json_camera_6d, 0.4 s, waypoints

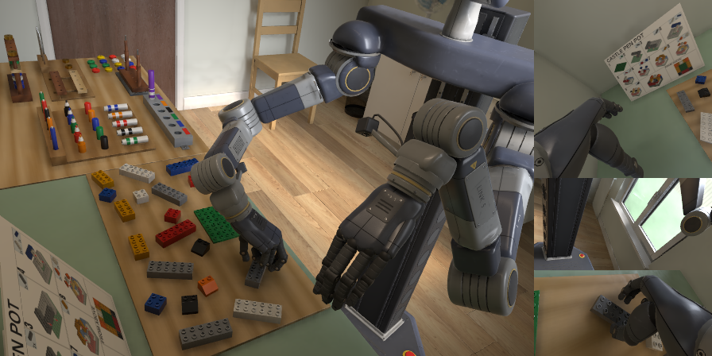R -17 181 941, -12 82 56, 96 24 -14, 44, tips 15 17 124, 24 76 125, 6 77 125, -10 40 66, -21 39 60. L 118 132 607, -12 82 55, 74 -30 60, 96, tips 15 12 123, 21 -106 124, 4 -106 125, -13 -107 122, -28 -104 102. Base. Camera 718, 12 -82 -55
{"right": {"position": [-0.017, 0.181, 0.941], "rotation": [0.243, -0.518, 0.820, 0.962, 0.236, -0.136], "gripper": 0.044, "thumb": [0.015, 0.017, 0.124], "index": [0.024, 0.076, 0.125], "middle": [0.006, 0.077, 0.125], "ring": [-0.010, 0.040, 0.066], "little": [-0.021, 0.039, 0.060]}, "left": {"position": [0.118, 0.132, 0.607], "rotation": [-0.665, -0.480, 0.572, 0.738, -0.301, 0.604], "gripper": 0.096, "thumb": [0.015, 0.012, 0.123], "index": [0.021, -0.106, 0.124], "middle": [0.004, -0.106, 0.125], "ring": [-0.013, -0.107, 0.122], "little": [-0.028, -0.104, 0.102]}, "base": [0.000, 0.000, 0.000]}

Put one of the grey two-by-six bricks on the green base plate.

{"right": {"position": [-0.019, 0.195, 0.951], "rotation": [0.244, -0.518, 0.820, 0.962, 0.237, -0.136], "gripper": 0.028, "thumb": [0.015, 0.025, 0.124], "index": [0.024, 0.069, 0.125], "middle": [0.006, 0.070, 0.125], "ring": [-0.010, 0.040, 0.065], "little": [-0.021, 0.039, 0.060]}, "left": {"position": [0.118, 0.132, 0.607], "rotation": [-0.665, -0.479, 0.573, 0.737, -0.301, 0.605], "gripper": 0.096, "thumb": [0.015, 0.012, 0.123], "index": [0.021, -0.106, 0.124], "middle": [0.004, -0.106, 0.125], "ring": [-0.013, -0.107, 0.122], "little": [-0.028, -0.104, 0.102]}, "base": [0.000, 0.000, 0.000]}
